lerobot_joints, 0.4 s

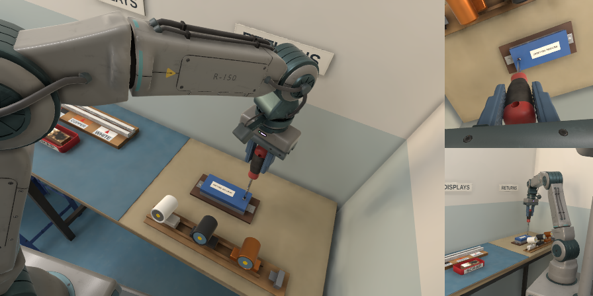R joints 31 21 -18 82 7 77 -26, 431 -365 1024, 1 0 -100, 41 91 0, 33. Torso joints 392. Camera 65 -336 1433, 67 10 -73, 27 -96 12
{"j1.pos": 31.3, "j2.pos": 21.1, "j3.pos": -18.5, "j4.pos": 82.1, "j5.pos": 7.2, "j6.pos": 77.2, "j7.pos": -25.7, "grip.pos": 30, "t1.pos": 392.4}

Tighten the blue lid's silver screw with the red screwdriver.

{"j1.pos": 24.3, "j2.pos": 22.3, "j3.pos": -28.2, "j4.pos": 82.3, "j5.pos": 10.9, "j6.pos": 77.5, "j7.pos": 27.2, "grip.pos": 22, "t1.pos": 392.2}
